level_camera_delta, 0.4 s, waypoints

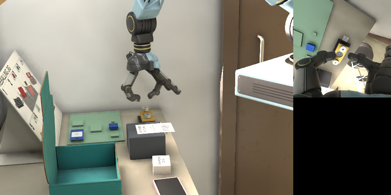R -25 554 1673, 0 100 0, 87 -1 50, 32, tips 0 -29 158, 30 124 157, 0 26 160, -30 125 157. Camera 642, -1 31 95, 100 3 0

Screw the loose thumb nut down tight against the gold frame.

R502500499500409500501t500500500i500500500m500500500r500500500
